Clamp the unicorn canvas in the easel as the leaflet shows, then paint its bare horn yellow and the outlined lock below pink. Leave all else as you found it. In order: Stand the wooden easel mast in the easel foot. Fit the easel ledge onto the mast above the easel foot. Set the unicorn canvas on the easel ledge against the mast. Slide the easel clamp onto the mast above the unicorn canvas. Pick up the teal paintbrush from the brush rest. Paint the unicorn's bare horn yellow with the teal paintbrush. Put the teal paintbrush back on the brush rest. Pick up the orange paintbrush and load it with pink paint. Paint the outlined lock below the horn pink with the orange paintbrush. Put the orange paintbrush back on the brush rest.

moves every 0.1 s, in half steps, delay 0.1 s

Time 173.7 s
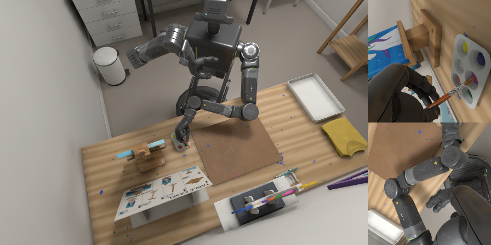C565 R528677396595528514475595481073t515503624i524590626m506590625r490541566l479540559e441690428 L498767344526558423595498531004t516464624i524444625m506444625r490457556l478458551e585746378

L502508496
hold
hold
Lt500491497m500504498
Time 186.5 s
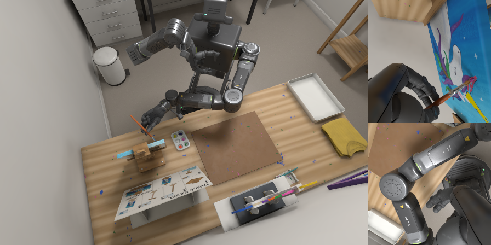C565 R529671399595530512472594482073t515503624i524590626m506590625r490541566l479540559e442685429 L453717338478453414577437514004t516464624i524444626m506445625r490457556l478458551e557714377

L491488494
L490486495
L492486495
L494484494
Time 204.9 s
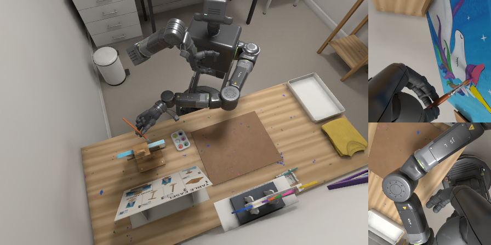C565 R529671399595530512472594482073t515503624i524590626m506590625r490541566l479540559e442685429 L448711333478453415577437514004t515464624i523444625m506444625r490457556l478458551e553711379

L506484499
L504488507
L501494513
L498494515
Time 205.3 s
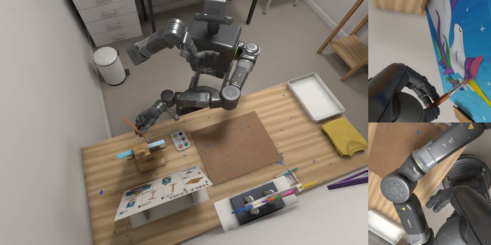C565 R529671399595530512472594482073t515503624i524590626m506590625r490541566l479540559e442685429 L449709333478453415577437514004t515464624i524444626m506445625r490457556l478458551e554710379

L495492515
L497492511
hold
hold
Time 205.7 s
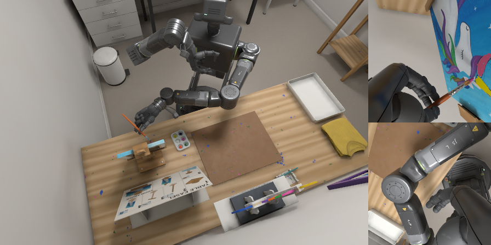C565 R528671399595530512472594482073t515503624i524590626m506590625r490541566l479540559e442685429 L448708336477453415577437514004t515464624i524444626m506445625r490457556l478458551e552710380

hold
hold
L501508502501500502500
L500518504
L502518499
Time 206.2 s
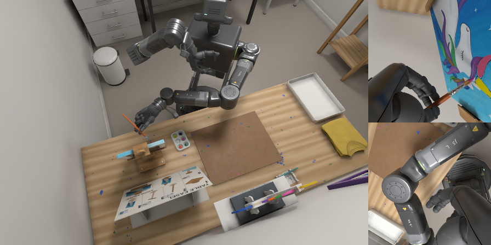C565 R529671399595530512472594482073t515503624i524590626m506590625r490541566l479540559e442685429 L448710336478453414577438514004t515464624i524444626m506445625r490457556l478458551e552710379

L506508491500498500500
L506500487
L504494488
L502486492
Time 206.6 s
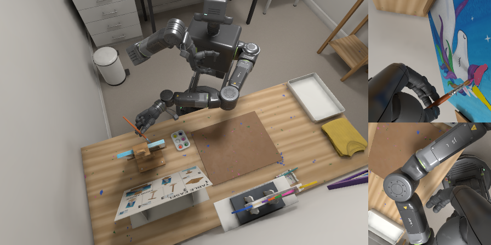C565 R528671399595530512472594482073t515503624i524590626m506590625r490541566l479540559e442685429 L448712334479454414577438515004t515464624i524444626m506445625r490457556l478458551e552712379

L502484496
L500488504
L500492512
L497492518
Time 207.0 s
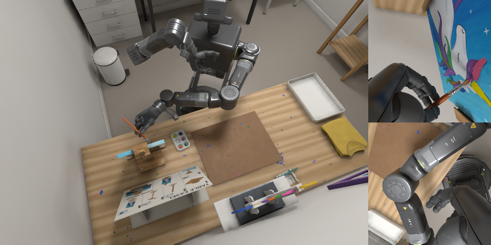C565 R529671399595530512472594482073t515503624i524590626m506590625r490541566l479540559e442685429 L448710333479454414577438514004t515464624i524444626m506445625r490457556l478458551e552711379

L496492516
L497492511
hold
hold
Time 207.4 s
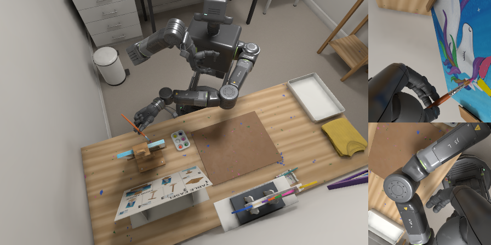C565 R528671399595530512472594482073t515503624i524590626m506590625r490541566l479540559e442685429 L447709336479454414577438514004t515464624i524444626m506445625r490457556l478458551e551710380

hold
L513494522503500505500
L527492544506498510500e515498493
L553496552511494519500e531504486
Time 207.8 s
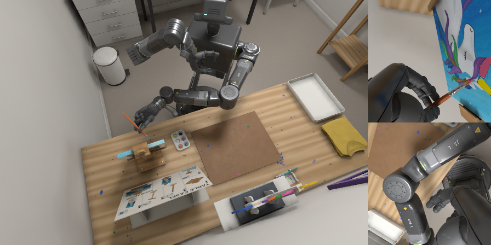C565 R528671399595530512472594482073t515503624i524590626m506590625r490541566l479540559e442685428 L448708338479454413578439513004t515464624i524444626m506445625r490457556l478458551e552710380

L575500546515490524500
L589508539518490529500
L596508535519490531500
L600512530518490534500
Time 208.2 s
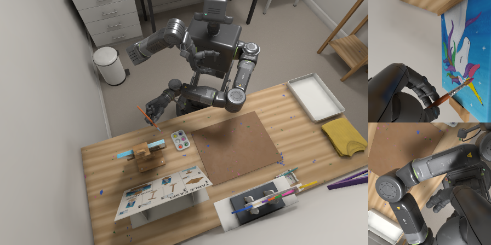C565 R528671399595530512472594482073t515503624i524590626m506590625r490541566l479540559e442685429 L463710347491462408587452512004t515464624i524444626m506445625r490457556l478458551e560713376

L600512526516490535500t502491497m499504498
L596514524516490535500
L594514520516490535500e556538492
L593516514515488536500e558538495
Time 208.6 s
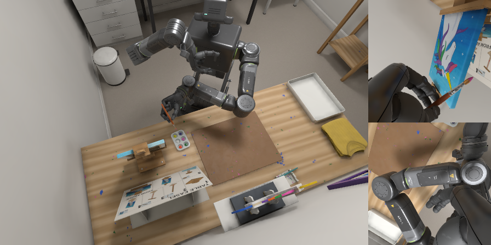C565 R529671399595530512472594482073t515503624i524590626m506590625r490541566l479540559e442685429 L483713352505473404595472513004t516464624i524444626m506445625r490457556l478458551e572721373

L592518509515488536500e560540499
L591522508515490536500e562544502
L589522504513490537500e563544504
L589524500513488537500t501491497i499505498m500503499e566544509
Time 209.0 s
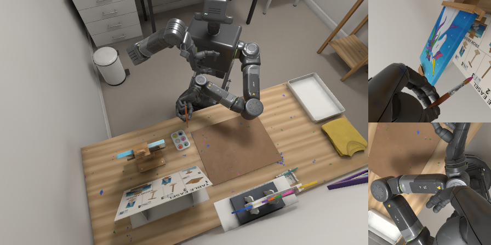C565 R529671399595530512472594482073t515503624i524590626m506590625r490541566l479540559e442685429 L502718354516486402598494517004t516464624i524444626m506445625r490457556l478458551e585729372

L588524495510488536500e568540512
L587526494510488536500e570538516
L584528491510488536500e571536520
L583526487510486536500e571532525
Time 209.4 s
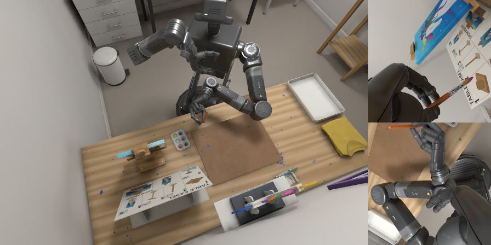C565 R529671399595530512472594482073t515503624i524590626m506590625r490541566l479540559e442685428 L520724353525499403595518525004t516464624i524444625m506444625r490457556l478458551e599737375

L581528483509484534500e570528527
L582530481509484534500e571524529
L580528477509484534500e570518530
R499498503 L579530473508484533500e569514533
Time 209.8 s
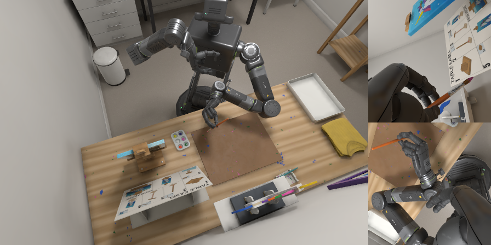C565 R529671399595530512472594482073t515503624i524590626m506590625r490541566l479540559e442685429 L537730350533513407585538536004t516464624i524444625m506444625r490457556l478458551e614743380

L578530471508482533500e565508533
L577530469508482533500e561504535
L577530465508480533500e557498533
L575530462510480532500
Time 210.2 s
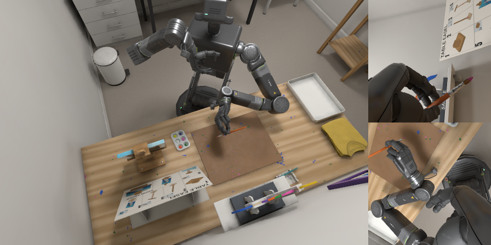C565 R529671399594530512472594482073t515503624i524590626m506590625r490541566l479540559e442685429 L554737343540527412569554548004t516464624i524444625m506444625r490457556l478458551e628744387

L576532459510480532500
L576530459511480530500
L575530457511480530500t500491497
L574528455513478529500
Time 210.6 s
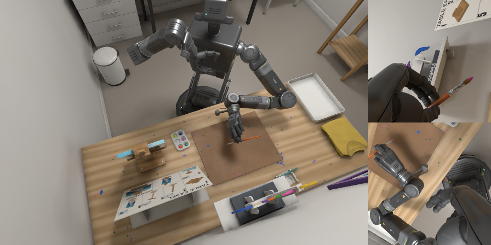C565 R529671399594530512472594482073t515503624i524590626m506590625r490541566l479540559e442685429 L570745335544543421548563561004t516464624i524444625m506444625r490457556l478458551e638743394

L574530453513478529500e533478520
L572528449515478528500
L574528448515480528500
L573526446517480527500
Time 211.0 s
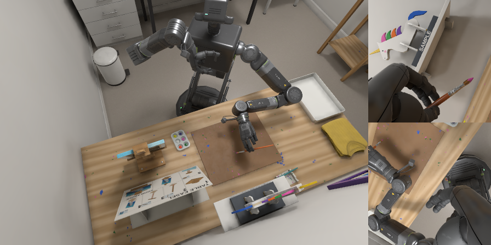C565 R529671399594530512472594482073t515503624i524590626m506590625r490541566l479540559e442685429 L585752325544559433524564573004t515463624i524444625m506444625r490457556l478458551e645739399

L574526445517480527500
L573524444517480527500
L573524444518480526500
L573522444518482526500e508482502
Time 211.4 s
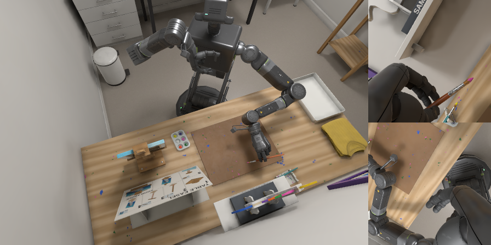C565 R529671399594530512472594482073t515503624i524590626m506590625r490541566l479540559e442685429 L600759314540575447501557582004t515463624i524444625m506444625r490457556l478458551e649736402

L574522441519482528500
L576520440519482528500
L575518438519484528500
L575518438519484528500
